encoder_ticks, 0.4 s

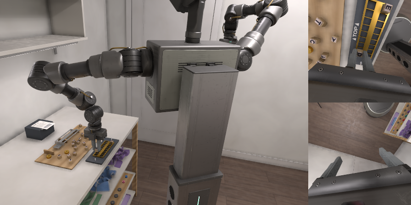R joints -18 135 23 113 -70 38 136, 419 -447 491, 0 0 -100, 0 100 0, 110. L joints 67 71 -125 126 -42 -36 -80, 234 414 48, 0 0 -100, -52 -86 0, 17. Torso joints 866. Base. Camera -763 423 742, 87 -29 -39, -29 -95 4
1847,3581,2312,3331,1253,2479,3597,110,2805,2856,628,3482,1570,1634,1137,17,866,0,0,2048

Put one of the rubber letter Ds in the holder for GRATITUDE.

1847,3581,2312,3331,1253,2479,3597,110,2779,2843,628,3457,1602,1633,1116,13,866,0,0,2048
